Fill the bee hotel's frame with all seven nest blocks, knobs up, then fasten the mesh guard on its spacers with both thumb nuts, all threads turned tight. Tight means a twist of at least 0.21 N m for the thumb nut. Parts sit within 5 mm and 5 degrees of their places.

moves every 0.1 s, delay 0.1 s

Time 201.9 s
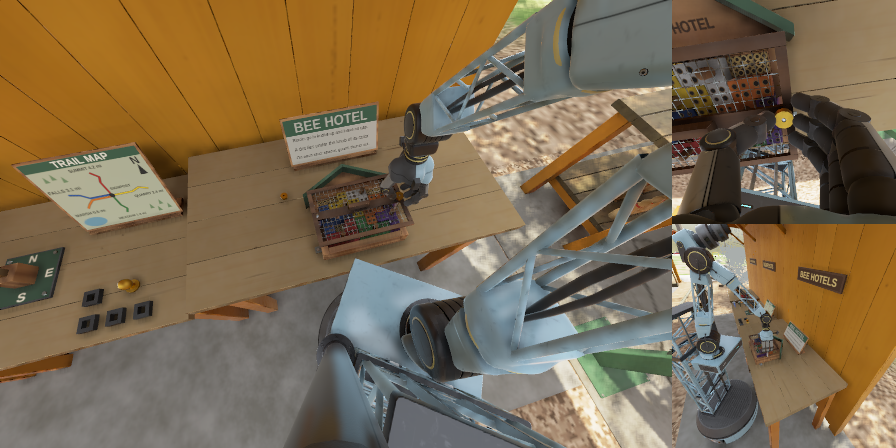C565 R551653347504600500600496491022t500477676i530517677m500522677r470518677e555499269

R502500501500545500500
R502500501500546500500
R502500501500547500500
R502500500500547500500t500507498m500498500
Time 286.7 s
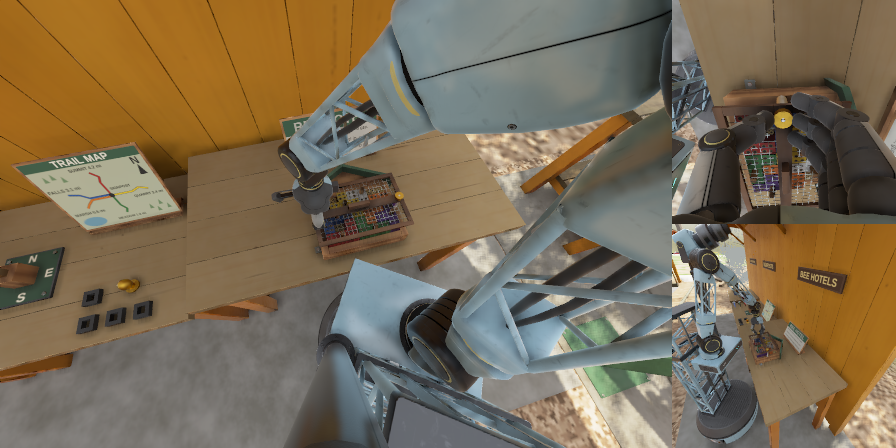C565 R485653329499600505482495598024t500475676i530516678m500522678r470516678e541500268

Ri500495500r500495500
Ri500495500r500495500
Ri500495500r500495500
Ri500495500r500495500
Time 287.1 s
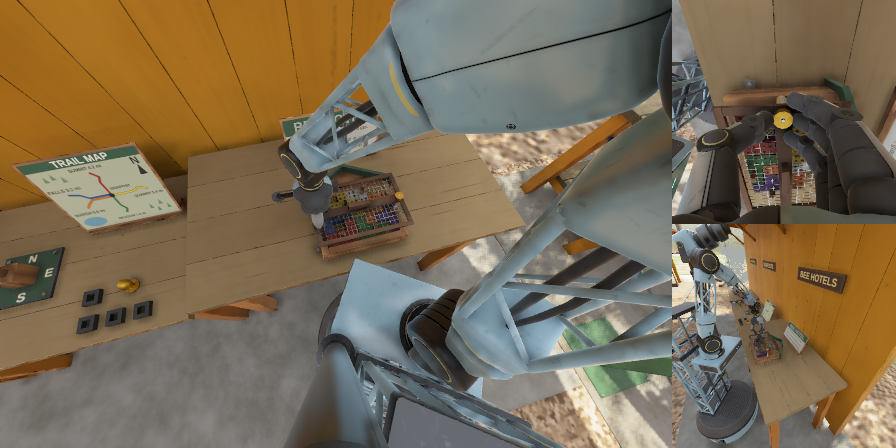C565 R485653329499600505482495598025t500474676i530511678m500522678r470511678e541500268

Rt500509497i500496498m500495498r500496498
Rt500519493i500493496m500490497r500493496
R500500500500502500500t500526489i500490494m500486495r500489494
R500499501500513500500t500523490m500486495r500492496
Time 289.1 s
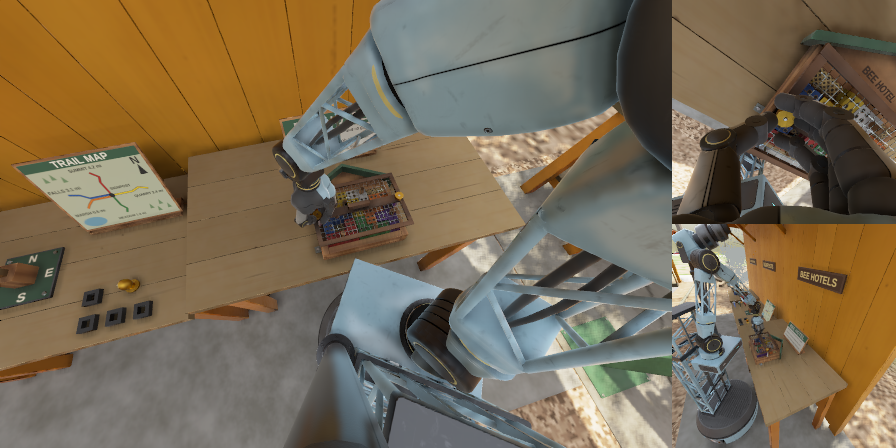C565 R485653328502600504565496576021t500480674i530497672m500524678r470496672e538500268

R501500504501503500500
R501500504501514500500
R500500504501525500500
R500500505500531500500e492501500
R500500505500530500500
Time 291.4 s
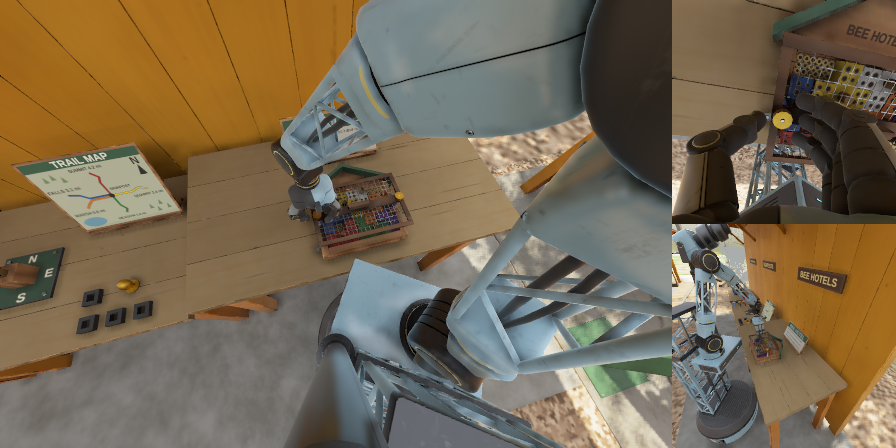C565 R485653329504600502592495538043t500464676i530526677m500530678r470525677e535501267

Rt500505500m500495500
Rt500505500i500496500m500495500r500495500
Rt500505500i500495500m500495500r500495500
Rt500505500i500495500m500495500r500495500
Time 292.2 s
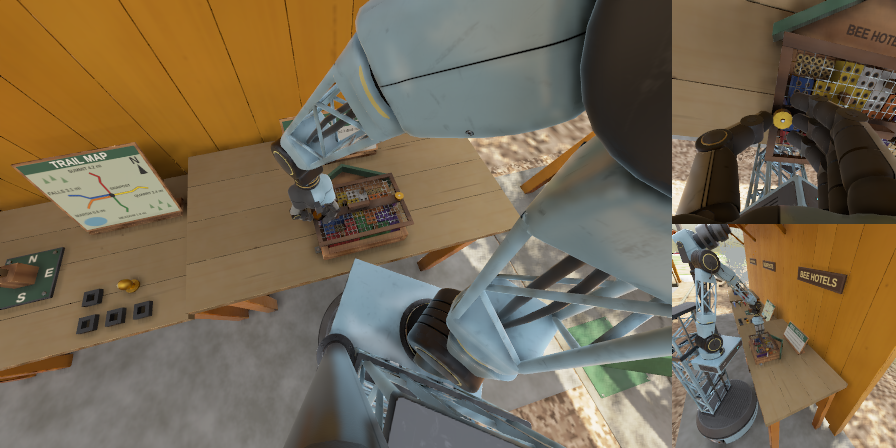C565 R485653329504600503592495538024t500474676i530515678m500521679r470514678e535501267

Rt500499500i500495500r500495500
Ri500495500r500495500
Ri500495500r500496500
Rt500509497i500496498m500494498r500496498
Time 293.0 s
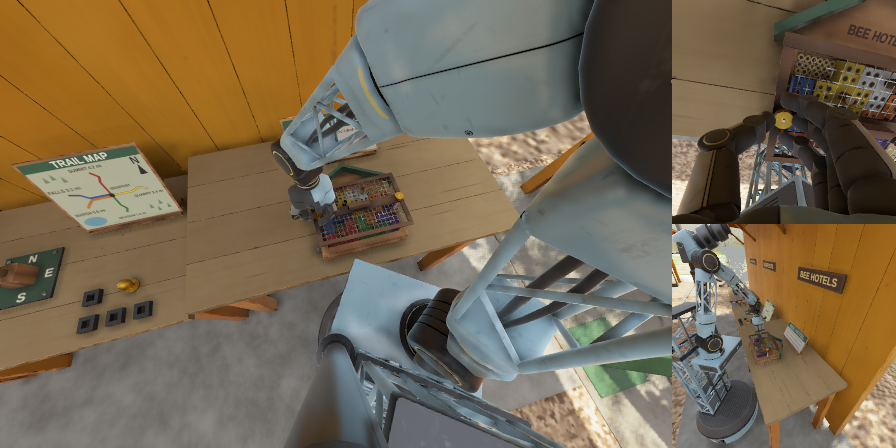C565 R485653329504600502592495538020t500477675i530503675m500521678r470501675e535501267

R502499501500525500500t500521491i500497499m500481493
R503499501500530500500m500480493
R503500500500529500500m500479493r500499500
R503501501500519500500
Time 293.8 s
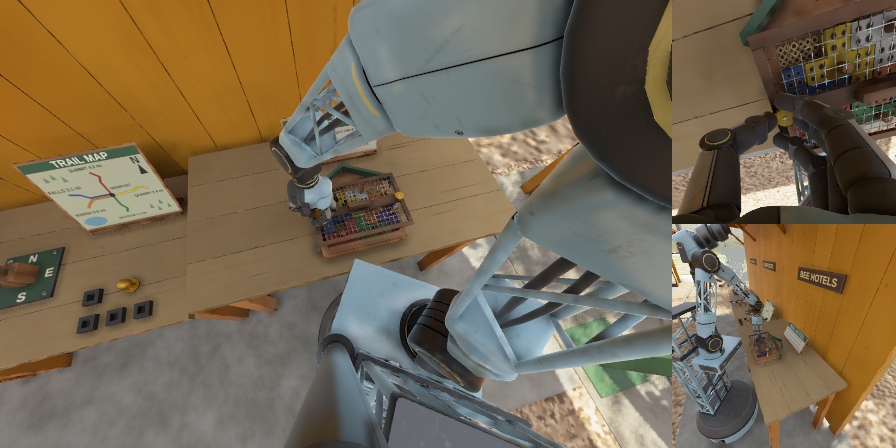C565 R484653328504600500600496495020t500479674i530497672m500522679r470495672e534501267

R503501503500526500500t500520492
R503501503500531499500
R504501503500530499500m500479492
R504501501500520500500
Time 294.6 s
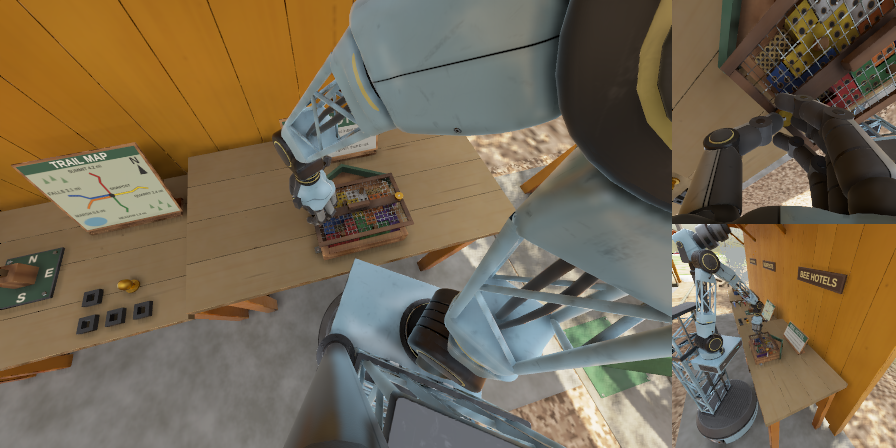C565 R484652329503600498587497451008t500487671i530498673m500518677r470496673e534501267

Rt500502499i500499500m500498500
R501505499t500499500i500499498m500501500r500499499
Rm500501500r500500499
R501505499t500499500i500501499m500501500
Rt500498500i500502500m500501500r500502500
Rt500496501i500504501m500503500r500504500
Rt500488503i500512503m500508500r500512502
Rt500479505i500520504m500512500r500519504
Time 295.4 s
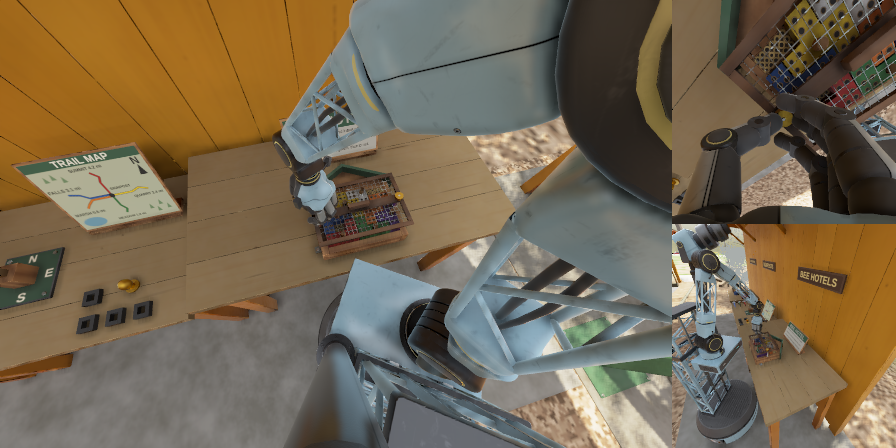C565 R484652329503600498587496451013t500486670i530499672m500522678r470497672e534501267

Rt500474506i500524505m500509500r500525505
Rt500471507i500519503m500503500r500520504
Rt500478504i500512502m500498500r500513502
Rt500498501m500497500r500507501
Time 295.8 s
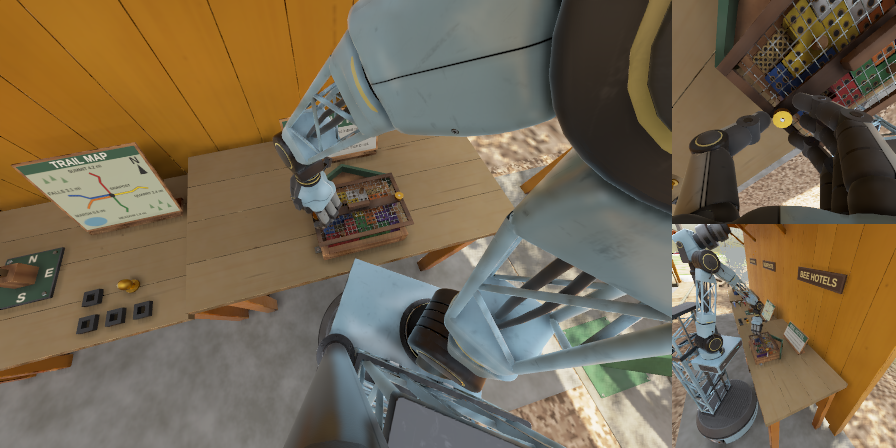C565 R485653328503600498587496451044t500465675i530522677m500532678r470521677e533501267

R501498500t500507499m500497500
R500498500500498500500t500503499i500503500m500499500r500503500
R500498500500488500500t500508498i500499499m500497499r500499499
R500498500500476500500t500502500i500503500m500502500r500503500
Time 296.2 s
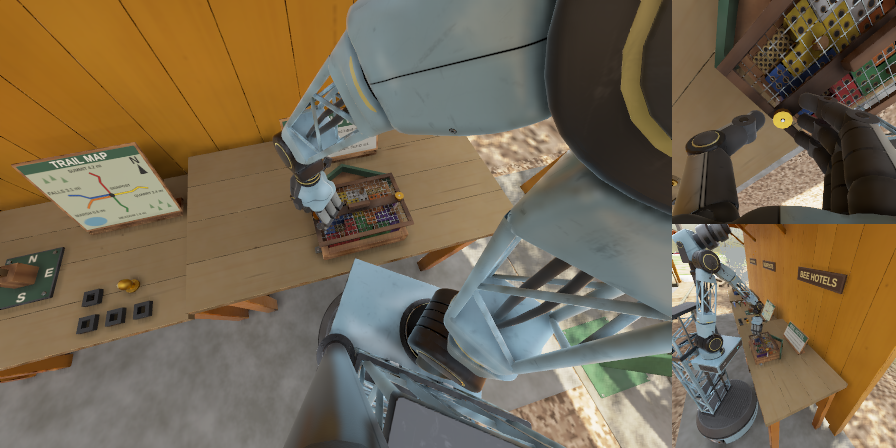C565 R485653328504600498588496453043t500462676i530528678m500528678r470528678e534501267

R500498500500465500500t500504500
R500498500500458500500i500501500m500501500r500501500
R501498500500456500500t500507499i500497500m500497500r500497500
R501499500500455500500t500499500i500501500m500501500r500501500
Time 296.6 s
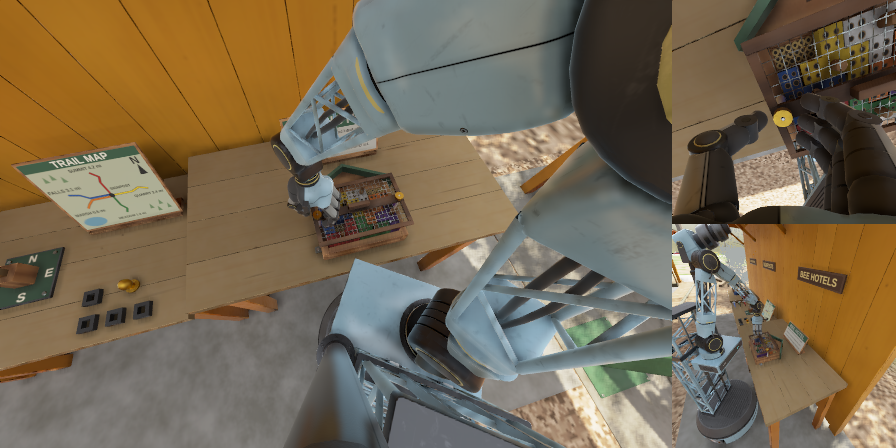C565 R485652329504600500600496505040t500466675i530529677m500529678r470529678e536500267

R500499500500456500500t500502501i500499501m500499501r500499501
R500500500500457500500t500502500m500499500r500499500
R500500500500458500500t500500501i500500501m500499500r500499500
R500501500500458500500t500501500i500499500
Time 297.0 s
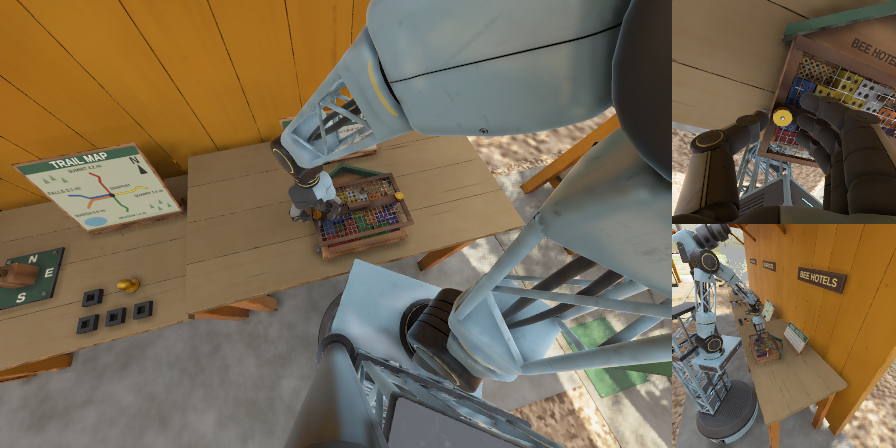C565 R485652329503600503581495558037t500468676i530529678m500528678r470528678e537500267

R500501500500458500500t500501500
R500501500500459500500
R500501500500460500500
R500502499500463500500
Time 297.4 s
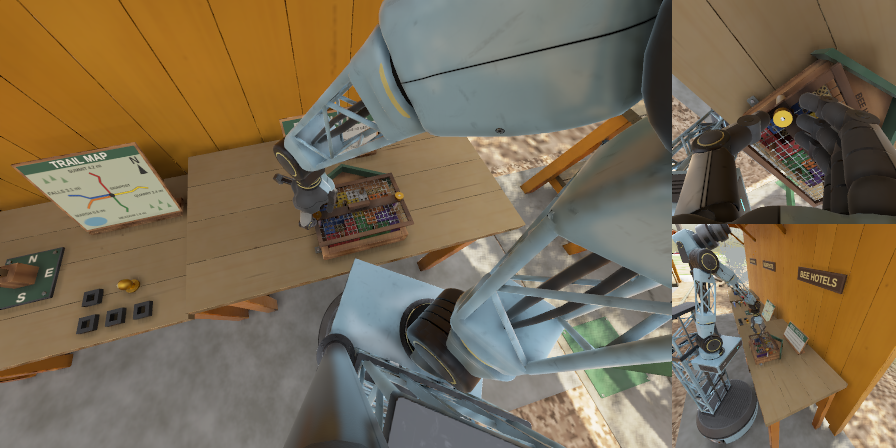C565 R485652329501600505532495594036t500469676i530528678m500528678r470528678e539500267

R500502500500468500500
R501502500500479500500
R501502500500491500500
hold
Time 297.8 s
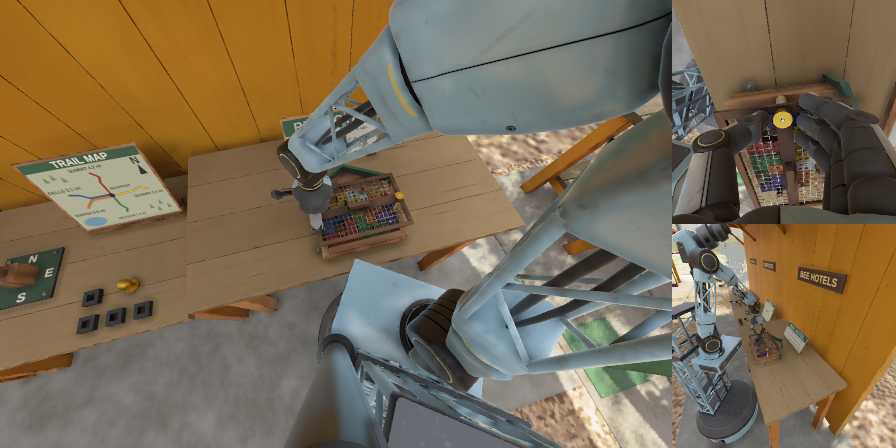C565 R485653329499600506486494599036t500469676i530528678m500528678r470528678e540500268

hold
R500500500i500499500
Rt500504500i500495500m500496500r500496500
Rt500505500
Ri500495500m500495500r500495500
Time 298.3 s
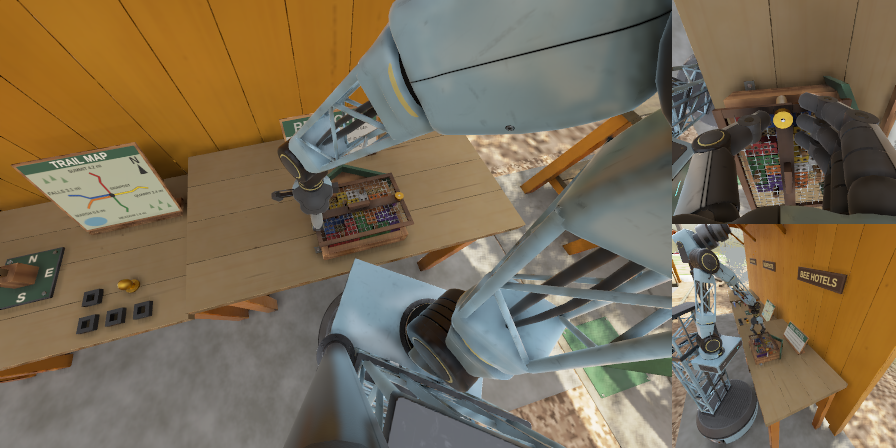C565 R485653329499600506486494599034t500470676i530527678m500527678r470527678e540500268

Rt500505500i500495500m500495500r500495500
Rt500505500i500495500m500495500r500495500
Rt500499500i500495500m500495500r500495500
Rt500499500i500495500m500501500r500495500
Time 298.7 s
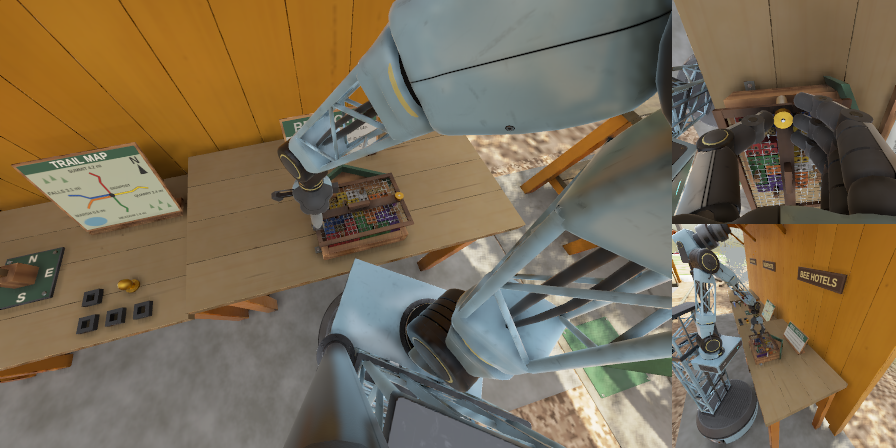C565 R485653329499600506486494599025t500474676i530520678m500522678r470520678e540500268

Ri500495500r500495500
Ri500495500r500495500
Ri500494500r500495500
Ri500494500r500495500
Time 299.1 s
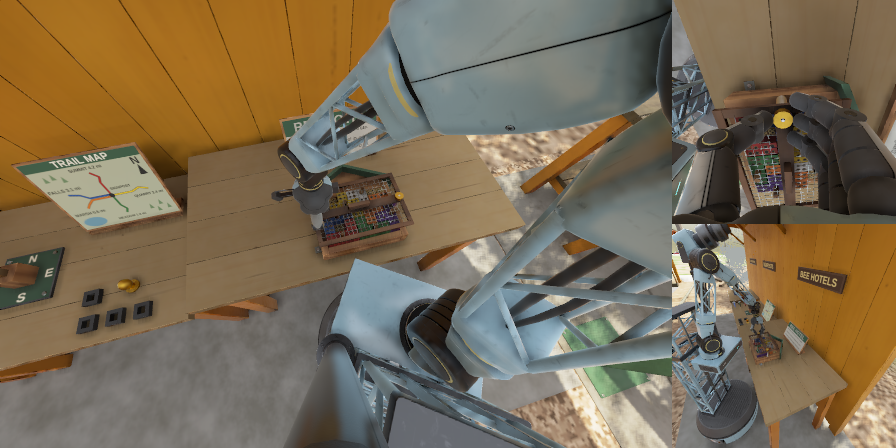C565 R485653329499600506486494599027t500473676i530515678m500523678r470516678e540500268

Ri500494500r500495500
Ri500495500r500495500
Rt500502500i500499500m500499500r500498500
Rt500512496i500495497m500494498r500496498
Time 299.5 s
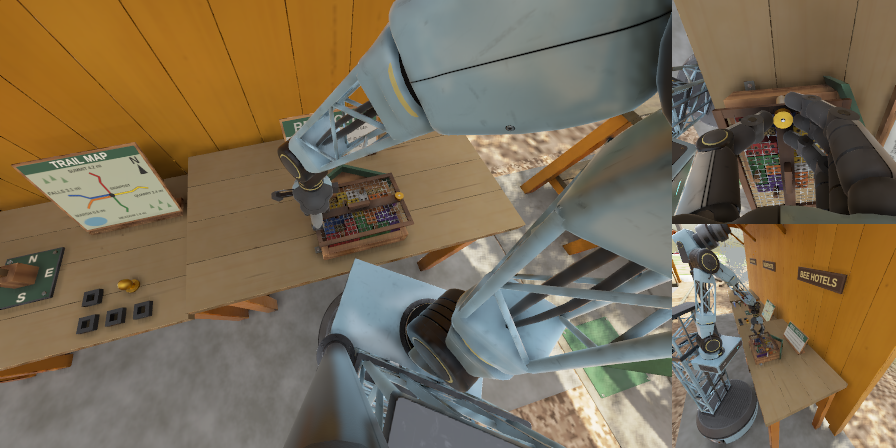C565 R485653329499600506486494599027t500473676i530508678m500523678r470510678e540500268

Rt500521492i500491495m500489496r500492496
Rt500526488i500488494m500486495r500489494
Rt500524490m500486495
R499499502500509500500i500494498m500483495r500494498
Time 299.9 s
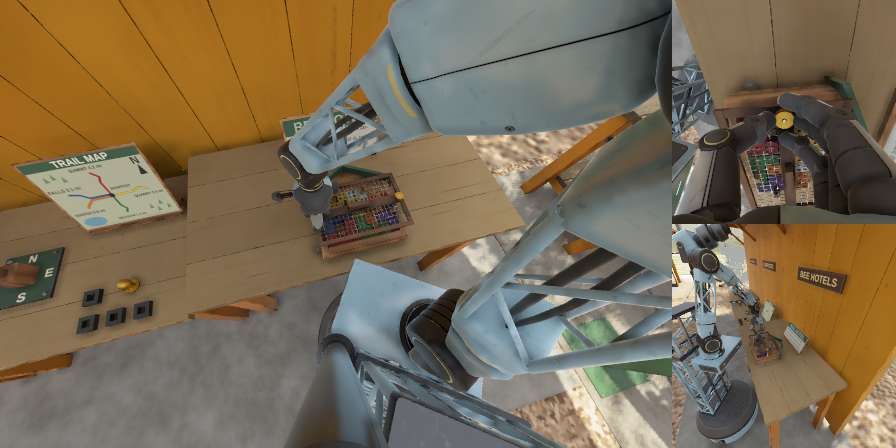C565 R485653328499600505486495599022t500478675i530500674m500523678r470502675e540500268

R499499502500522501500r500498500
R499499503500529501500i500499500m500481494
R499499503500531500500
R498499504500523500500
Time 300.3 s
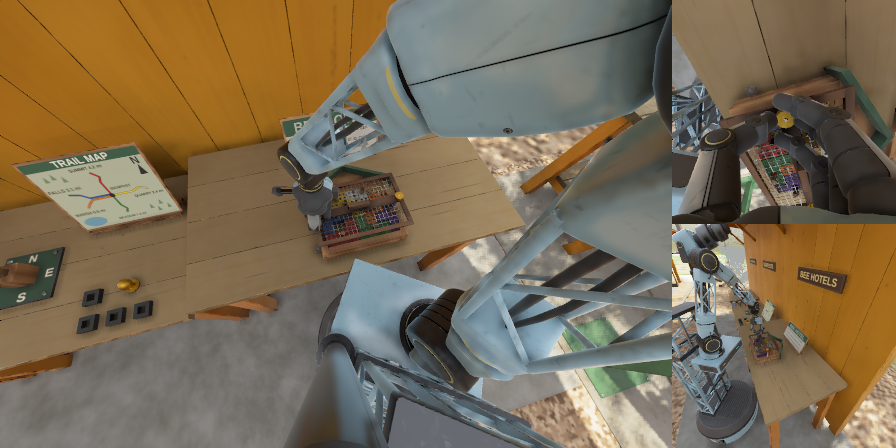C565 R485653328500600505511495599021t500479674i530495672m500523678r470497673e540500268

hold
Rt500521491i500499500m500481493r500499500
R500499503501501500500
hold
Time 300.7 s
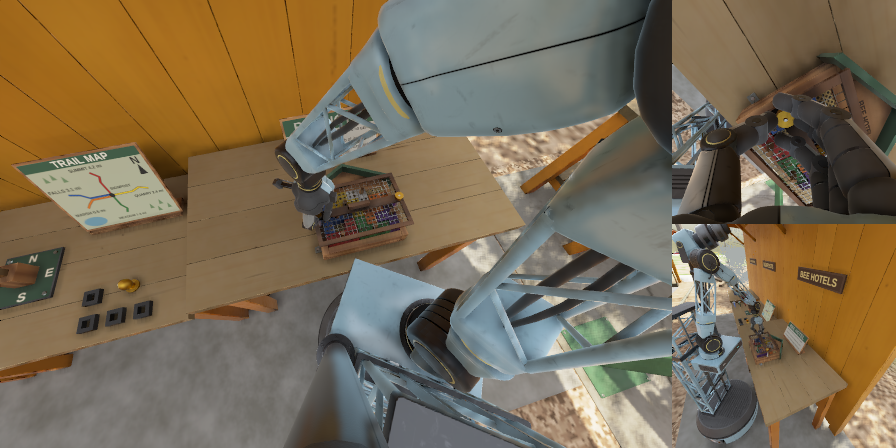C565 R485653328501600504530496595020t500480674i530495672m500523678r470497673e539500268

hold
R500499504501513500500m500480493
R500499504501525500500
R500499503500531500500
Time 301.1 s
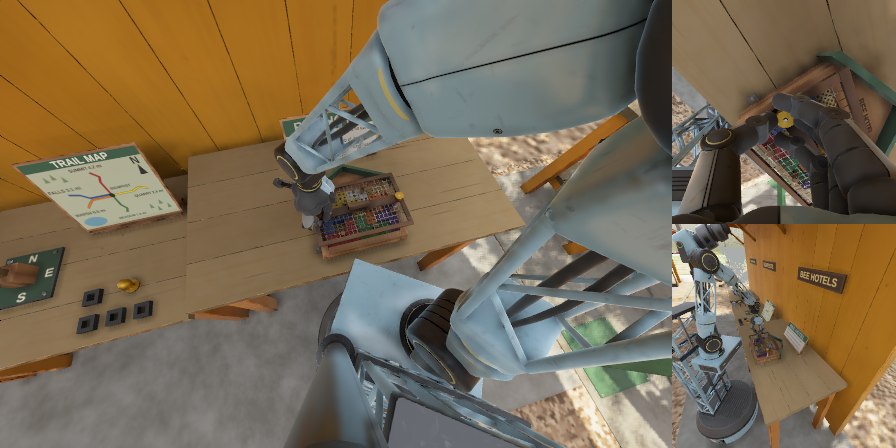C565 R485653328502600505537495593020t500480674i530494672m500523678r470497673e539500268

R501500503500529501500e493501498
R501500503501519500500
R501501503501508500500
Rt500520492m500479492
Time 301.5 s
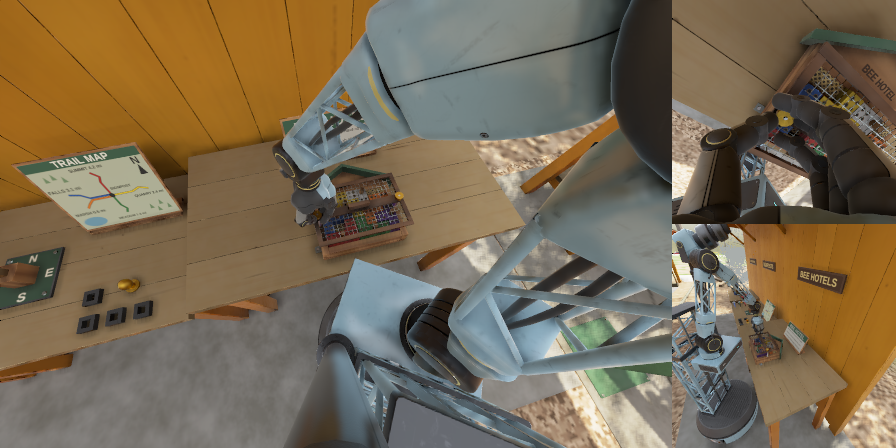C565 R485653328503600504567495574020t500480674i530494672m500523679r470497673e537500267

hold
R500501505501503500500
R500501505501513500500
R500501504500525500500
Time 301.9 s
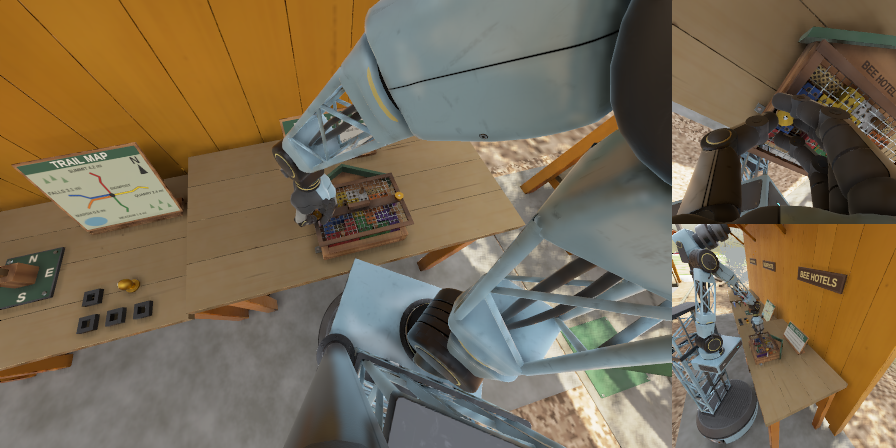C565 R485653328503600504569495572020t500480674i530494672m500523679r470497673e537500267

R500501505500531500500
R500501506501530500500
R501502505501519500500t500522490m500484495
Rt500517493i500502501m500485496r500501501
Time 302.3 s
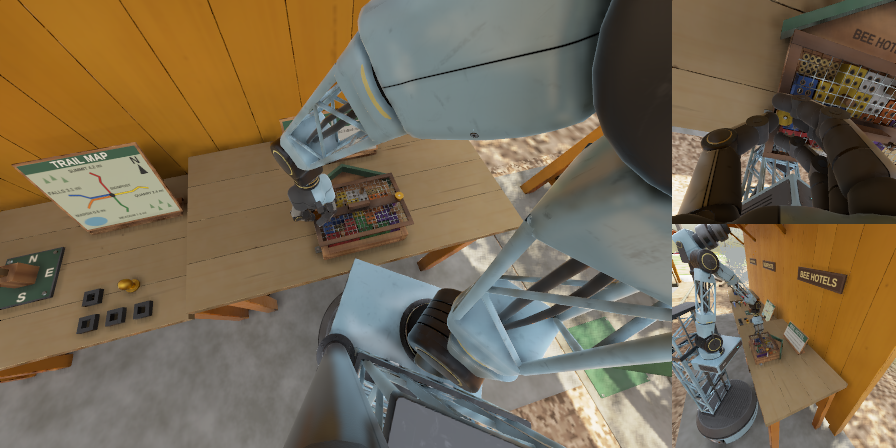C565 R484652328504600502593496538014t500484673i530494672m500521678r470497673e536500266

R502505501500502499500t500509496i500501501m500489497
Rt500509497
Rt500505499i500502502m500491498r500502502
Rt500503500i500504502m500492498r500503502
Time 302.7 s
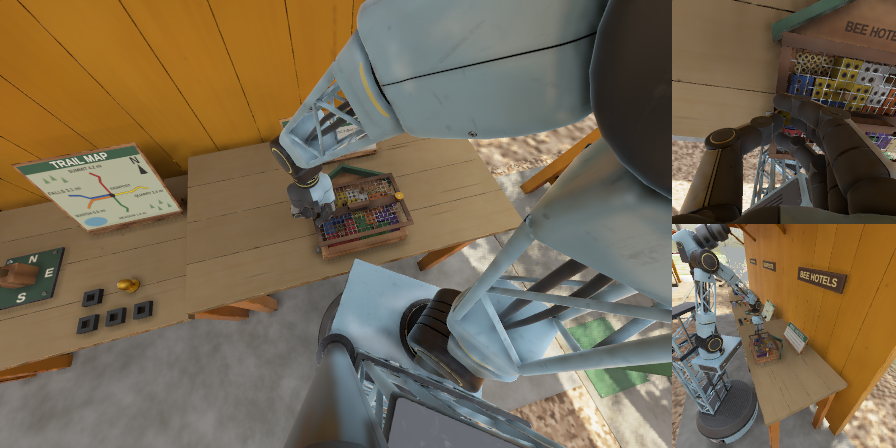C565 R484652328504600502594496535008t500488672i530495673m500519677r470497674e536500267

Rt500498501i500510503m500496499r500509503
Rt500489503i500522504m500504500r500519503
Rt500483504i500528503m500509500r500520502
Rt500482504m500510500r500518501
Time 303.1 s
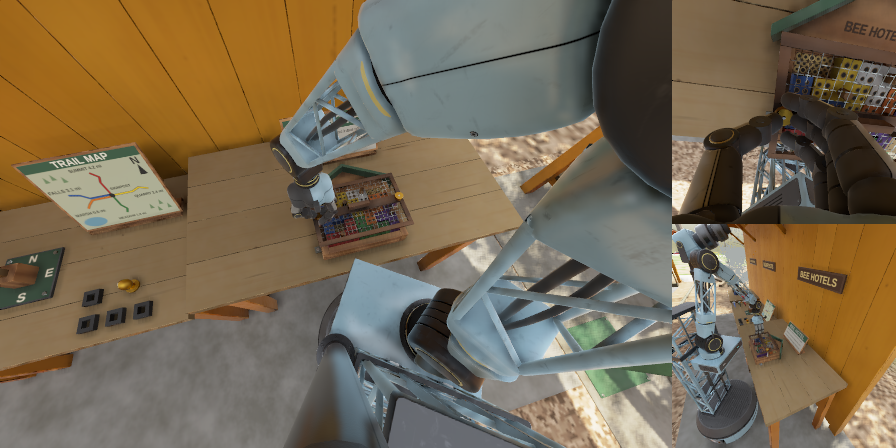C565 R485652329504600502594496535013t500485672i530514678m500521678r470513677e536500266

Rt500480505i500514501r500515501
Rt500478505i500506500m500503500
Rt500476506
hold
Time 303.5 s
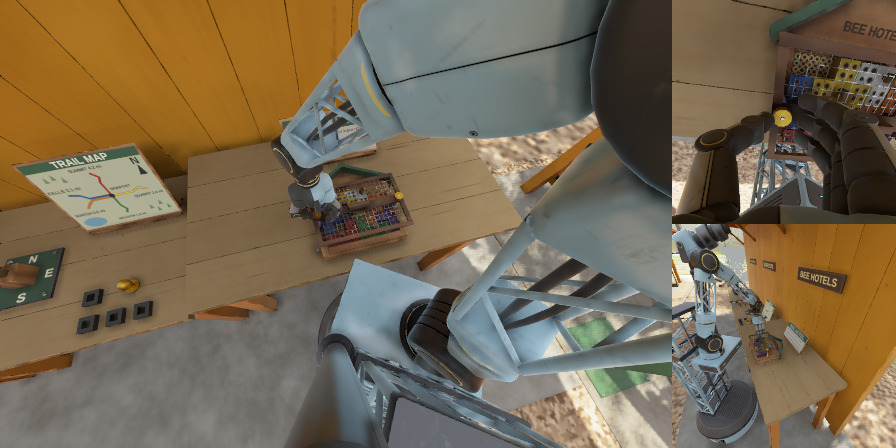C565 R485653329504600502594496535038t500467676i530527678m500528678r470527678e535501267

Rt500500501
Rt500507499
Rt500504499i500498500m500499500r500498500
Rt500505499i500495500m500496500r500495500
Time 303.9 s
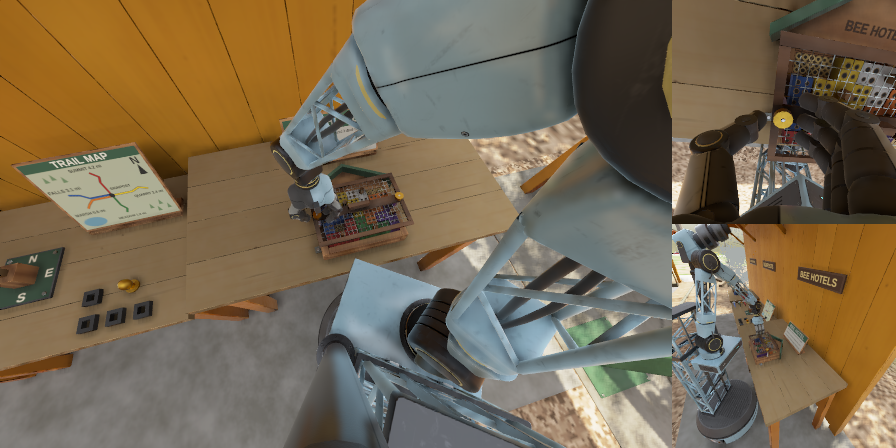C565 R485653329504600502594495535039t500466676i530528678m500528678r470528678e535501267

Rt500506500r500495500
Rt500506500i500495500m500496501r500495500
Rt500506500i500495500m500496500r500495500
Rt500506500i500495500m500496500r500495500
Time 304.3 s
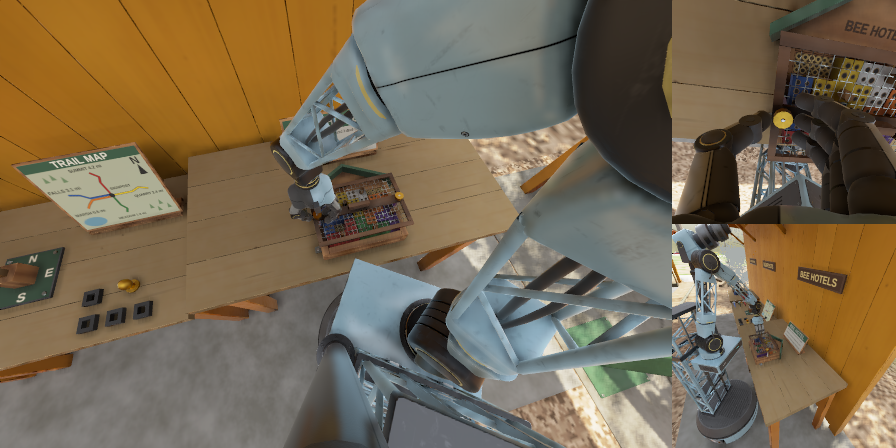C565 R485653329504600502594495535030t500471676i530522678m500524678r470523678e535501267

Rt500506500i500495500m500495500r500495500
Rt500506500i500495500m500495500r500495500
Rt500500499i500495500m500501500r500495500
Rt500500499i500495500m500501500r500495500
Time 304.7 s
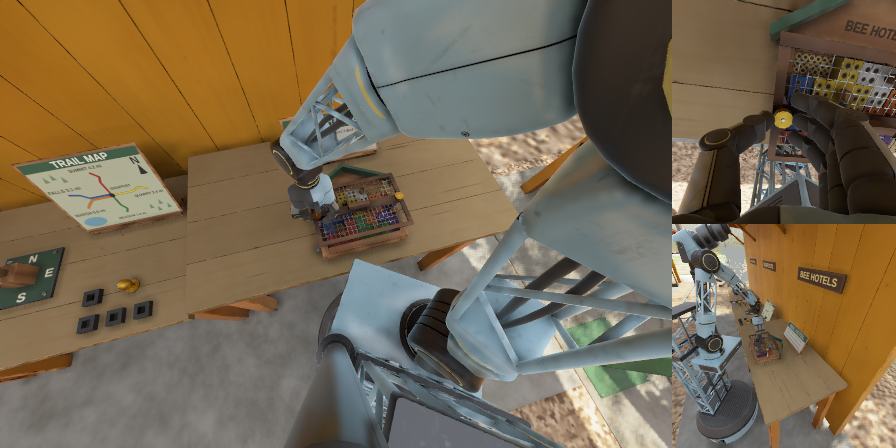C565 R485653329504600502594495535023t500475677i530517678m500521679r470517678e535501267

Ri500495500r500494500
Ri500495500r500494500
Ri500495500r500494500
Ri500498500m500499500r500499500
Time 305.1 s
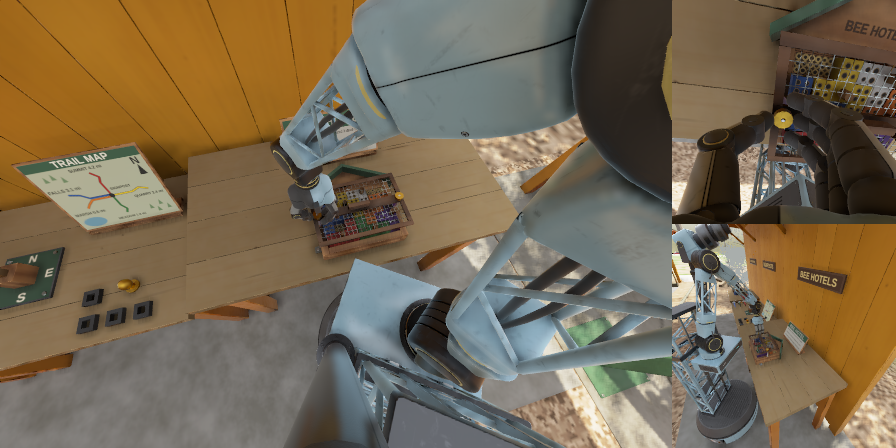C565 R485653329504600502594495535025t500474676i530511678m500522678r470510678e535501267

Rt500510497i500496498m500494498r500496498
Rt500520492i500492496m500489496r500492495
R500500500500502500500t500527488i500489494m500485495r500488494
R501500500500513500500t500524489
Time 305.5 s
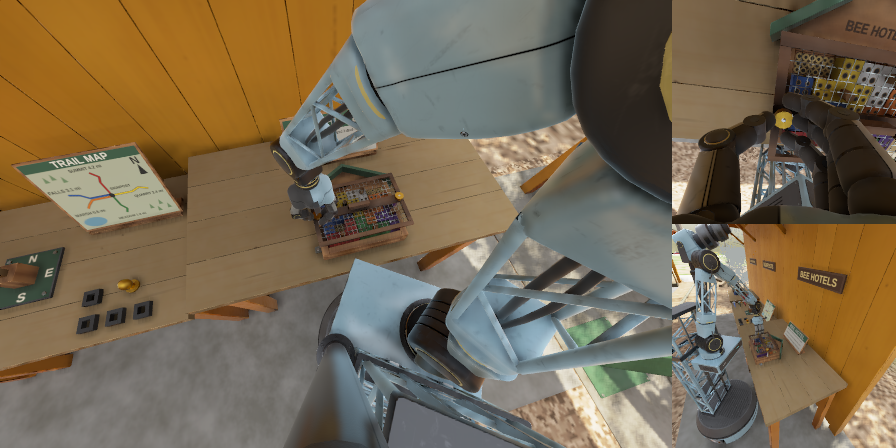C565 R484653328504600502594495534020t500478675i530503675m500522678r470502674e535501267

R502499501500525500500t500523490i500494498m500483494
R503499501500530500500m500482494
R503500501500529500500i500499500
R503500501500519500500m500480493
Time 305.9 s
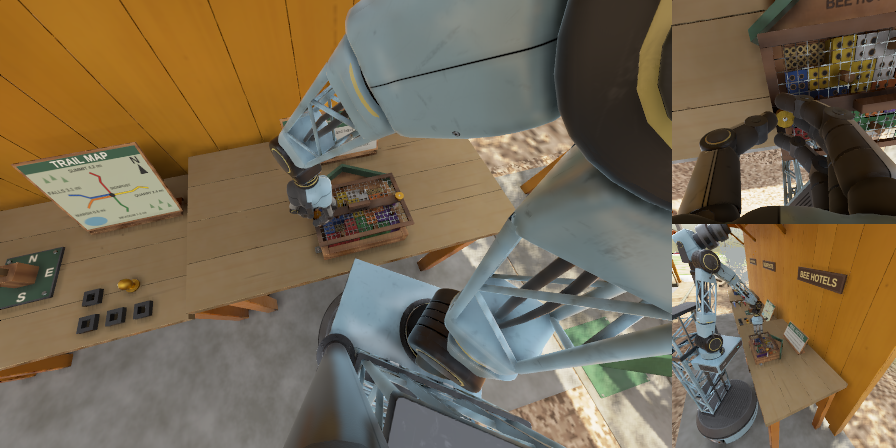C565 R484653328505600500600495502021t500479674i530497673m500523679r470497672e534501267

R503500503500508500500m500481493
hold
hold
R504500503501514500500t500521491
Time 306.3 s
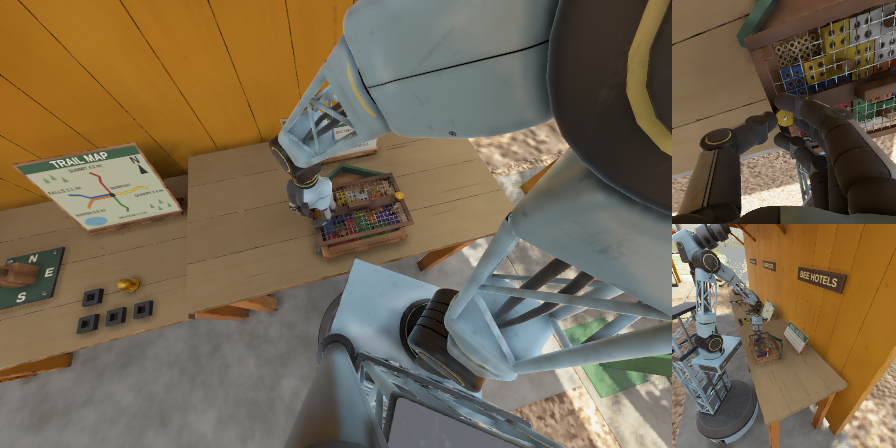C565 R484653328504600499599495491020t500480674i530497672m500523679r470497672e533501267

R504500503501527500500
R504500503500532500500t500523490m500483494
R504500502500530500500
R504501500500519499500
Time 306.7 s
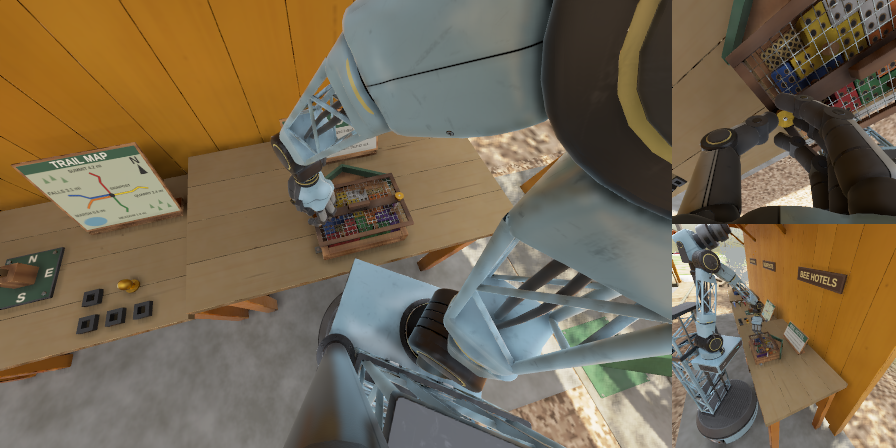C565 R484653329503600498588496453018t500482674i530497672m500523679r470497672e533501267

Rt500520491m500481493
R504503498499502499500t500515494i500501501m500482494r500501501
Rt500511496i500500501m500485495r500500501
Rt500509497m500489497
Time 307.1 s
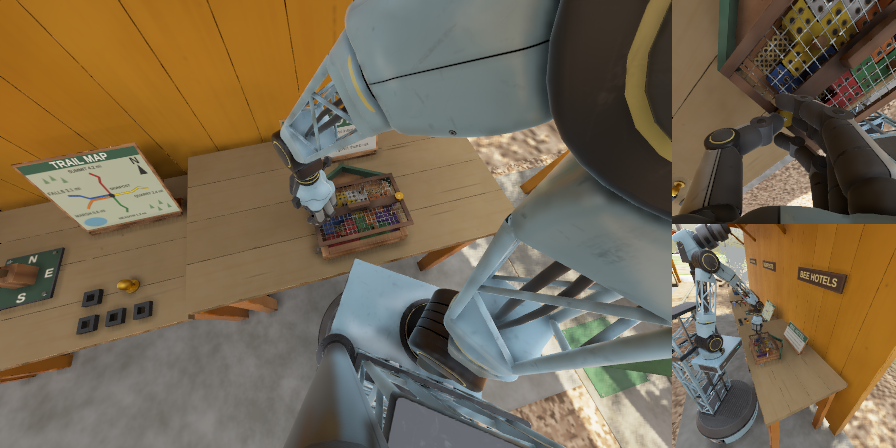C565 R484652329503600498585496447010t500488671i530498673m500521678r470497673e533501266

Rt500503499i500499500m500496499r500499500
Rt500500499i500500499m500501500r500500499
Rt500499500i500501499m500501500r500501499
Rm500501500
Rt500499500i500502500m500502500r500502500
Rt500497501i500504501m500504500r500504501
Rt500489503i500512503m500507500r500512503
R501504499t500480505i500520504m500509500r500520504
